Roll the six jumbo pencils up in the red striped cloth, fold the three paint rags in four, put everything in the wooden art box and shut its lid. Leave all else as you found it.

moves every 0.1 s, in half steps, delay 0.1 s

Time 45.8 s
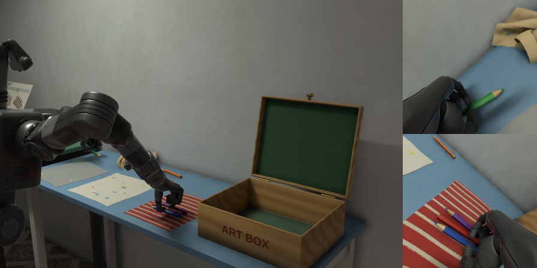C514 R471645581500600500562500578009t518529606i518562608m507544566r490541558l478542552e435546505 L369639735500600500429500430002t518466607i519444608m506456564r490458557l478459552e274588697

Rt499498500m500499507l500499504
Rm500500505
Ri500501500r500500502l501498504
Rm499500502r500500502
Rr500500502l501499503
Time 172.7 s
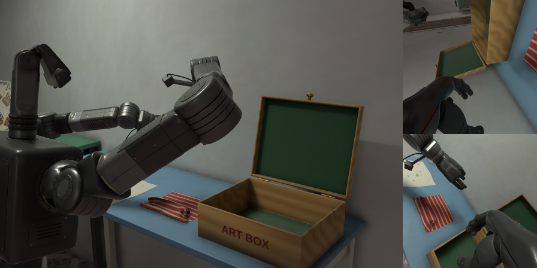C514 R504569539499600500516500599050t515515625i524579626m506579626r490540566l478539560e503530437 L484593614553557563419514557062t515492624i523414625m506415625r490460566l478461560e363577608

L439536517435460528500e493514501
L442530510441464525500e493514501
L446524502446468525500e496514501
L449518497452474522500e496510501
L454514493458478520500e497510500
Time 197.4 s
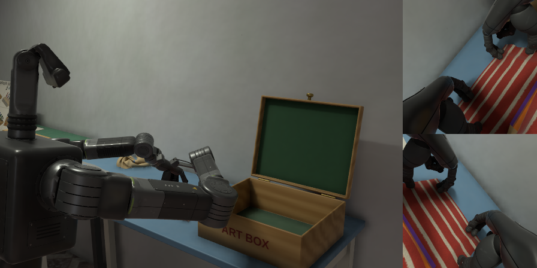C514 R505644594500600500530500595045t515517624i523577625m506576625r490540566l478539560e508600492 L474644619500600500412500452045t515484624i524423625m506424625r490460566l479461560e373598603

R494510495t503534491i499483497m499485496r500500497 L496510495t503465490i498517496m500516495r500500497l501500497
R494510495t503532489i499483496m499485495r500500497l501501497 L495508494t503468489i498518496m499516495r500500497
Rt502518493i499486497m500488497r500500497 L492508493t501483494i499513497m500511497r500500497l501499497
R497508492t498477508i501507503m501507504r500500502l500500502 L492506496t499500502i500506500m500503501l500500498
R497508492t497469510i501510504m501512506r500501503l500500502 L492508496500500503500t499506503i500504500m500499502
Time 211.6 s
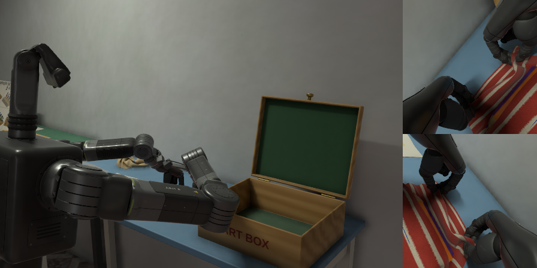C514 R500644590500600499532501595000t516541623i523556624m506556624r490541559l478541554e509602490 L474644616500600499413499451000t516454621i522443624m504447622r490459560l479460554e373599603

Rt505533480i497482492r499501498l500500498 Li498518492r500499498l500500498
Ri496483492m500485492 Lr500499498l500499498
Ri493484493r500501498l500501499 Lt503470482
Rt503530482r500501499 Li498519492r500499499
Rm499486493
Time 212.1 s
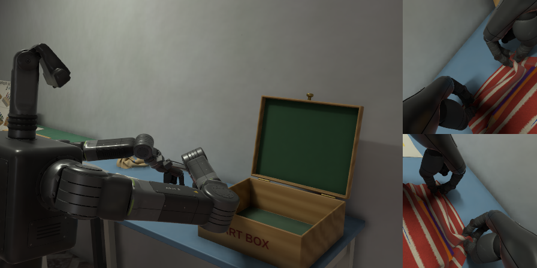C514 R499644590500600499531501595000t517546621i528554624m505552622r490542557l478541552e509602490 L474644616500600499413499451000t517455621i522443624m509447622r490457556l478458551e373599603

Rt503531482i492483492l501500499 Lt503469482m496513493
Ri492482492
Ri495479491
Rt502532481i498477490 Lt502468481i496519492m496514493
Rm497485491
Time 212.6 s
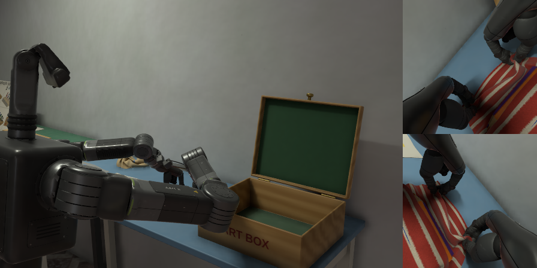C514 R500644590500600500532500595000t520546622i524557626m508551623r490543556l478542551e509602490 L474644616500600499413499450000t518455622i523443625m508447623r490457556l478458551e373599603

Rt501533480i495477489 Li498520491
Lm499513493
hold
R499504498 L498504497t501468480i494520491m499510494
R498500497m499491494 L496500495t500467480
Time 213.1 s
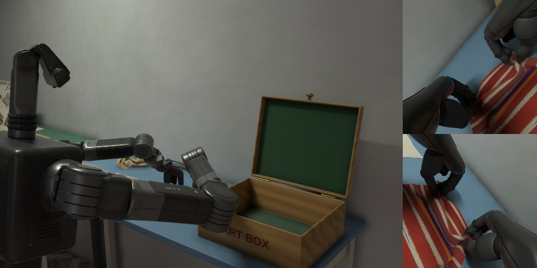C514 R499644590500600500532500595000t520546622i524558626m505546621r490543556l478542551e509602490 L474644616500600500413500450000t521454622i527444625m507454620r490457556l478458551e373599603

R498494497 L495494496i493521491
R496488495 L493486498
R495482494 L492482496i496523489
R495478491503500498500 L491478492503500498500i494524489
R494480489505500496500 L490480490505500496500m500503498
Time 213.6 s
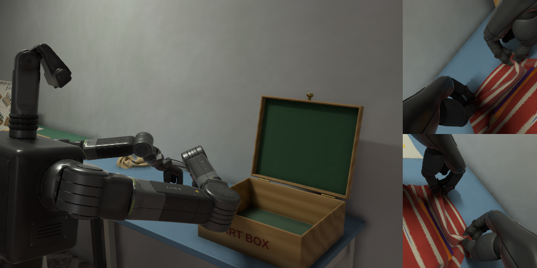C514 R499643589500600499531501595000t520546622i524558626m506546621r490543556l478542551e509601490 L473642615499600499413499450000t520450621i527441626m505458618r490457556l478458551e373599603

R492482486506500495500 L490482487506500495500
R490486487508500494500 L490486487508500494500t502472482m500503499
R490486487508498494500 L487488487508500494500
R490488487507500492500 L487488487508500494500
R489488486507500492500 L487488487508500494500
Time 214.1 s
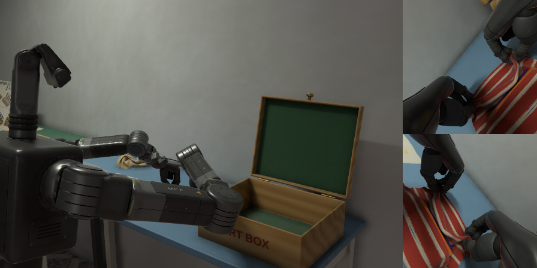C514 R498639587504600505531494595000t520546622i525558626m506546621r490543556l478542551e511601486 L471638613504600505413505451000t518449621i523440627m505458617r490457556l478458551e369598604

R488490484508500494500 L486490485509500493500
R489490483509500493500 L486492485509500493500i496526488
R488492484509500493500 L485494484509500493500
R488494484511500491500 L485494487511500491500
R488496484511500491500 L485496484511500491500
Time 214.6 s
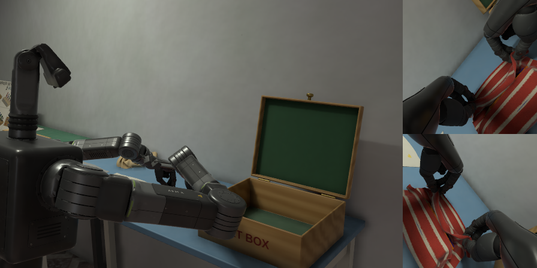C514 R495636584510599512531486594000t520546622i525558626m506546621r490543556l478542551e512602482 L468636610510599513414515451000t520449621i526440627m505458618r490457556l478458551e364600605

R486498483511500491500 L485496484511500491500t501472482i493525489
R488496484510500490500 L485498484511500491500
R489498486508500491500 L487498487509500493500m500504498
R491498489508500494500 L491498489506500495500t502472482i494527488
R493498491 L494498492505500496500e491498502
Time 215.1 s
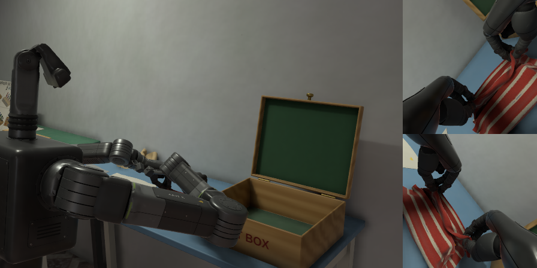C514 R493636580518596521529474592000t520546622i525558626m506546621r490543556l478542551e513605476 L464636606517596523416526453000t519448621i524439627m505458618r490457556l478458551e358603604

R496498495503498498500 L496498495m500505497
R498498497 L498496497t501471481i492527488
hold
hold
Li493528488
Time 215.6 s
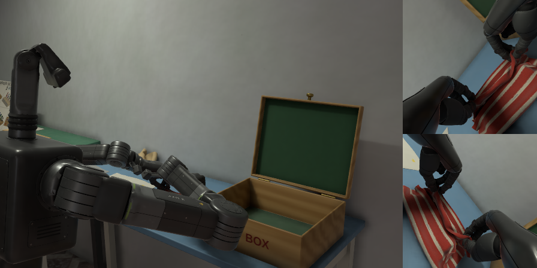C514 R492636579520595523528472592000t520547622i525558626m506546621r490543556l478542551e513606476 L464635606518595524416528454000t519448621i525439627m505459618r490457556l478458551e358602604

hold
hold
hold
Li494529487
hold
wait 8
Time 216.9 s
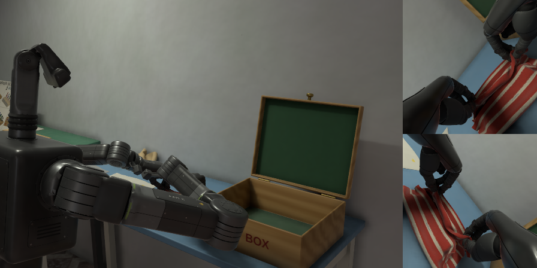C514 R492636579520595523528472592000t520547622i525558626m506546621r490543556l478542551e513606476 L464635606518595524416528454000t519447621i525439627m505459618r490457556l478458551e358602604

hold
hold
R498498497502500499500 L496498498503502498500
R494498495505500496500 L494498495505502496500
R490498490508500494500e501502492 L491498492508504494500
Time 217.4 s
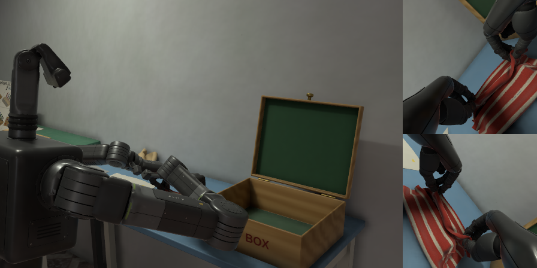C514 R492636579520595524528471592000t520547622i525558626m506546621r490543556l478542551e513606475 L464635606519595525416529455000t519447621i525439627m505459618r490457556l478458551e358602604

R487498487509500493500 L490498490509504493500
R486496485511500491500 L487498490512506493500
R486498485511500491500 L486498488512506493500
R486498485510500490500 L486498488511506491500
R487500487508500491500 L487500490511504491500
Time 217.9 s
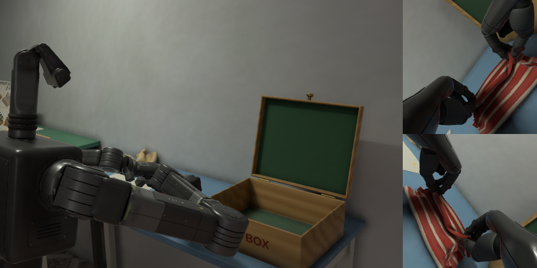C514 R489635577526591532525462589000t520547622i525558626m506546621r490543556l478542551e513608472 L461635604526591532416538461000t519447621i525439627m505459618r490457556l478458551e353604604

R487500487509498493500 L489500489511504491500
R487500487511498491500 L489500489512504493500
R486500485511500491500 L489500489512502493500
R485500487511500491500 L489500489512502493500
R486500488510500490500 L489502489511502491500
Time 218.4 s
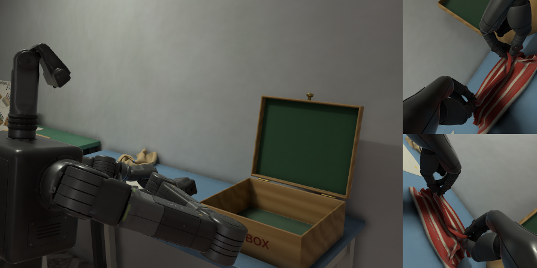C514 R486635574533585541521451585000t520547622i525558626m506546621r490543556l478542551e511612468 L459635601533585541418548468000t519447621i525439627m505459618r490457556l478458551e348608602

R487502487510500490500 L489502489509502493500
R487502487509500493500 L487502490509502493500
R489502489508500494500 L490500490509502495500
R491500492506500495500 L492502493508502497500
R494500495505500496500 L496500495505502496500
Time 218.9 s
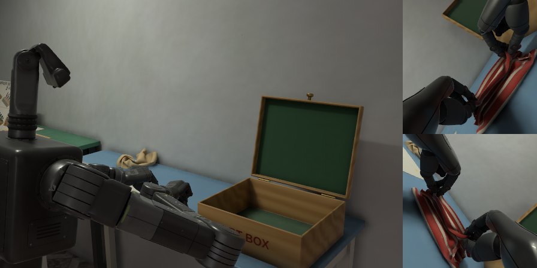C514 R484636571538580547518444581000t520547622i525558626m506546621r490543556l478542551e510616466 L457636599538580547420554474000t519447621i525439627m505459618r490457556l478458551e345611601

hold
L498498497502500499500
hold
hold
hold
hold
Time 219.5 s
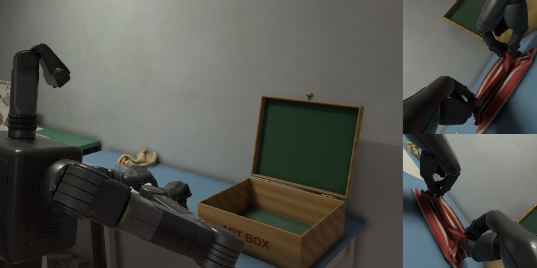C514 R483636571539579547517443580000t520547622i525558626m506546621r490543556l478542551e509617466 L456636599539579548421555475000t519447621i525439627m505459618r490457556l478458551e344612600

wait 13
R498498497 L499498498498500501500
R496500495498500501500 L496498498
R494500492497500502500 L494498495497500502500
R494500492497500502500 L492500493497500502500
R491500492497500502500e504494505 L492500493495500504500
R491500492495500504500 L492502493496500505500
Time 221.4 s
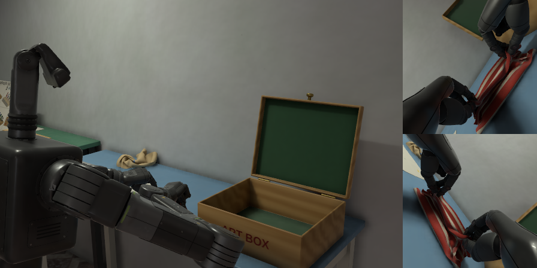C514 R483636570538580546518445581000t520547622i525558626m506546621r490543556l478542551e509616466 L455636598538580546420554474000t519447621i525439627m505459618r490457556l478458551e344612601

R492500493 L492500493496498505500e501490504
R494500495497500502500 L494500495e501490504
R494502495 L495498496498500501500
R495500494497500502500t501531481l499500500 L495500496498500501500t502472482
R496498495t499522488i496482492m499496497r500499502l500499501 L496498495497500502500t500482489i495523491m500499501r500501502l500501501
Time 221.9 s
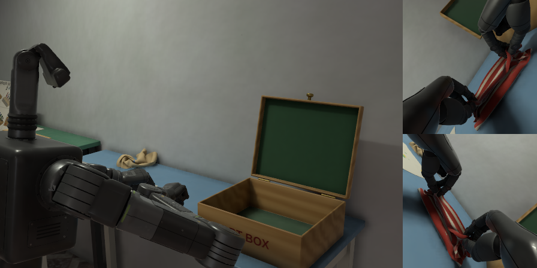C514 R481637569536582544519448583000t520547622i525558626m506546621r490543556l478542551e510616466 L454637597536583544418550472000t519447621i525439627m505459618r490457556l478458551e344610601

R496496495498500501500t497505498i498491497m500504502r500498506l501498505 L496498495497500502500t498499499i497514495m501492505r500503504l501501502
R494498495497500502500t495486502i499503499m501516504l501499505 L495498496497500502500t496518503i497502498m501481507r500502508l501502507
R494500495495500504500t495489503i499499499m501512505r500499507l501498507 L494498495497500502500t495514504i496506498m501486507r500501505l500502505
R492500493495500504500t494483502i499505499m501516503 L492498493495500504500t494522504i497501498m502479507
R489500493494500505500t498493501i500502500m500505501r500499503 L491498492494500505500t496513502i499500499r500500502l500500502
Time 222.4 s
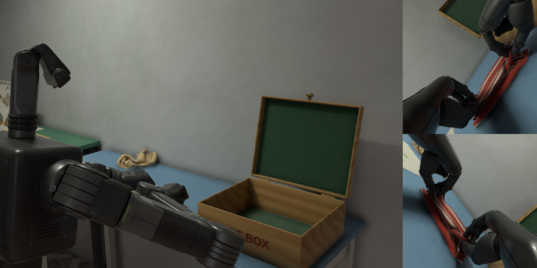C514 R480638568534584541520450584005t516538623i524559625m506558625r490541563l479540556e510615467 L453638596534584542417548470000t518458623i524441626m506446624r490459563l479460557e343609602

R487500490492500506500t500492500i500507500m500507500l500500501 L487500490492500506500t499509500i500492500m500491500
R486500488491500507500t501493500i500508500m500506500 L486502488491500507500t501508500i500489501m499493499r500500502
R485502487489500509500 L485502487489500509500r500500502l501500501
R483502488489500511500 L483502485489500511500i500495500
R482504486489500511500t500499500 L482504486489500511500t500501500
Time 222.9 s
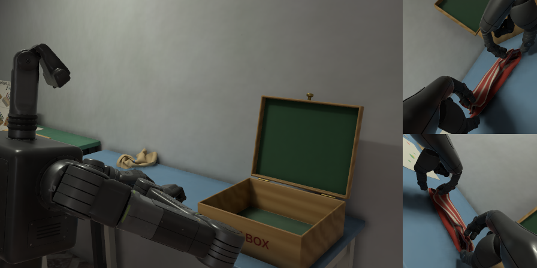C514 R476639565529590534523459588029t515525624i524569625m506569626r490540566l479539560e510615468 L449638593528590534414540467029t515475625i523431626m506431626r490460566l479461559e342607602

R483504488489500509500 L485504487487500510500
R490502490492500506500 L490502490
R496498495
hold
hold
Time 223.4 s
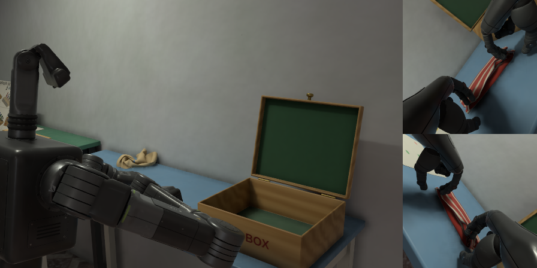C514 R473640563523593528526466591030t515524624i524569625m506570626r490540566l479539560e510615469 L447640591523593528413533464030t515476625i523431625m506430626r490460566l479461559e342606603

hold
hold
R500498500
hold
R500498500
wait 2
R496492495i500501500 L496490495t500501500
R493486491500502500500t500497500i500503500m500503500 L491484492500502500500t500502500i500498500m500498500
R489476489496504501500 L493476491500508503500
